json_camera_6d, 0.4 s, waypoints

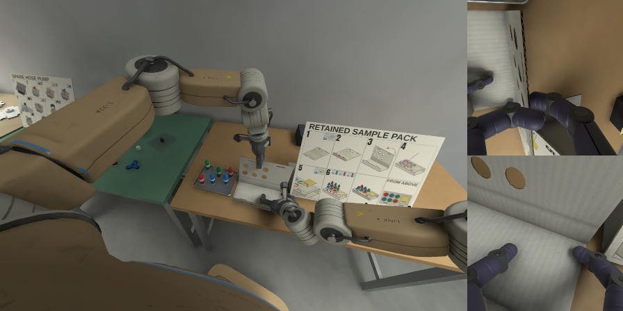R 162 162 628, -6 -7 100, 100 -6 5, 62, tips 0 -40 146, 0 39 147. L 112 14 606, 23 53 82, 23 -85 48, 0, tips 0 -11 140, 0 -9 107. Base. Camera 576, 0 -70 -71
{"right": {"position": [0.162, 0.162, 0.628], "rotation": [-0.057, -0.996, -0.068, 0.997, -0.061, 0.052], "gripper": 0.062, "thumb": [0.000, -0.040, 0.146], "index": [0.000, 0.039, 0.147]}, "left": {"position": [0.112, 0.014, 0.606], "rotation": [-0.945, -0.071, 0.318, 0.226, -0.846, 0.484], "gripper": 0.000, "thumb": [0.000, -0.011, 0.140], "index": [0.000, -0.009, 0.107]}, "base": [0.000, 0.000, 0.000]}

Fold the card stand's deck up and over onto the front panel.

{"right": {"position": [0.163, 0.170, 0.634], "rotation": [-0.063, -0.997, -0.051, 0.997, -0.065, 0.051], "gripper": 0.060, "thumb": [0.000, -0.039, 0.146], "index": [0.000, 0.037, 0.147]}, "left": {"position": [0.112, 0.014, 0.607], "rotation": [-0.946, -0.070, 0.318, 0.225, -0.846, 0.484], "gripper": 0.000, "thumb": [0.000, 0.000, 0.146], "index": [0.000, -0.010, 0.108]}, "base": [0.000, 0.000, 0.000]}
